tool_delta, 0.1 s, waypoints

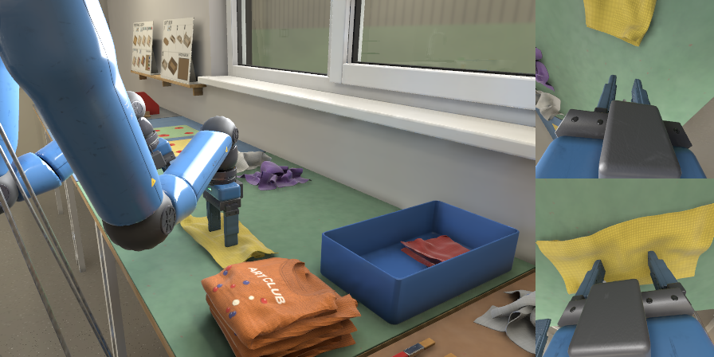R -100 415 861, 0 100 0, 50 0 -86, 78. L -248 362 991, 29 94 18, -79 34 -50, 30. Base. Camera 1209, 0 32 95, 100 0 0

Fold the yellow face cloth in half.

R500500502500500500490 L500500500501500500500 B500500500
